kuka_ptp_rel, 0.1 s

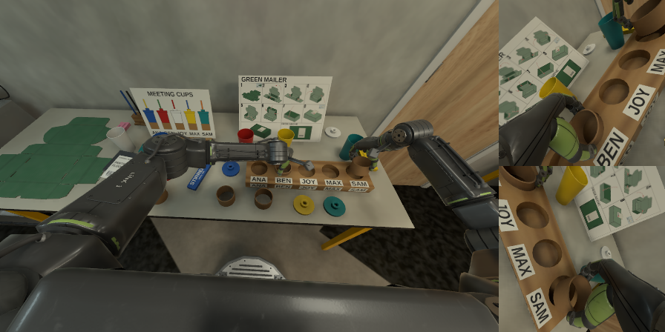R joints 39 56 -34 84 57 -71 -18, 524 -430 101, -11 -31 -94, 87 43 -24, 63, tips 16 7 124, 24 85 126, 6 85 125, -10 43 56, -22 42 51. L joints 70 3 -97 77 37 -59 66, 515 -120 61, 1 0 -100, -91 41 -1, 63, tips 16 -8 124, 24 -87 125, 5 -86 126, -10 -43 56, -22 -42 51. Torso joints 473. Base. Head 3 54. Camera 98 0 632, 59 3 -81, 5 -100 0

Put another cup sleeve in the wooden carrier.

R: GRIP(48.2)
L: GRIP(65.3)
L: SET_thumb({thumb_x 0.0, thumb_y 1.1, thumb_z 0.0})
L: SET_index({index_x 0.0, index_y -3.3, index_z 0.0})
L: SET_middle({middle_x 0.0, middle_y -3.3, middle_z 0.1})
